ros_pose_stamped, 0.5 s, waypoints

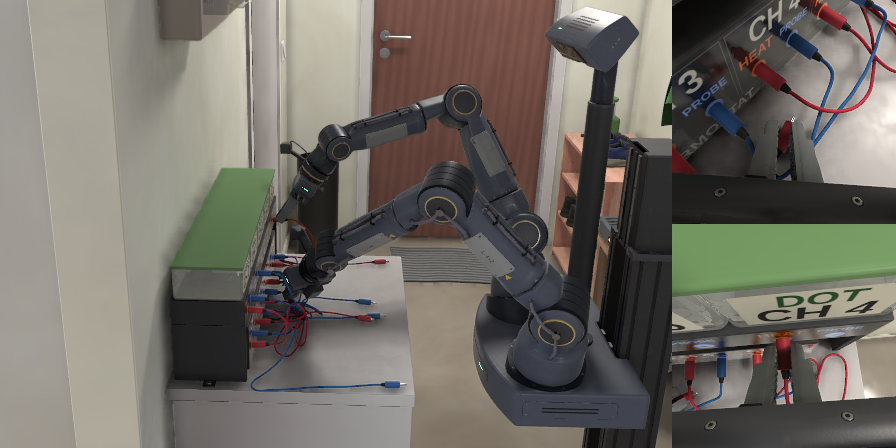R 631 -222 145, 57 -1 -82, -2 -100 0, 11. L 597 -49 24, 42 -57 -71, -81 -59 -1, 10. Base. Camera 471 1699 858, 1 -93 -36, -100 -2 1
right_pose: {position: {x: 0.6308, y: -0.2217, z: 0.1446}, orientation: {x: 0.955, y: -0.008, z: 0.296, w: 0.003}}
right_gripper: {position: 0.0112}
left_pose: {position: {x: 0.5974, y: -0.0488, z: 0.0240}, orientation: {x: 0.821, y: -0.423, z: 0.343, w: 0.169}}
left_gripper: {position: 0.0100}
base: {forward: 0.0000, left: 0.0000, turn_left: 0.000}

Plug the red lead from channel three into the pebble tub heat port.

right_pose: {position: {x: 0.6315, y: -0.2212, z: 0.1443}, orientation: {x: 0.954, y: -0.008, z: 0.301, w: 0.002}}
right_gripper: {position: 0.0000}
left_pose: {position: {x: 0.5975, y: -0.0489, z: 0.0240}, orientation: {x: 0.822, y: -0.423, z: 0.341, w: 0.170}}
left_gripper: {position: 0.0000}
base: {forward: 0.0002, left: 0.0000, turn_left: 0.000}
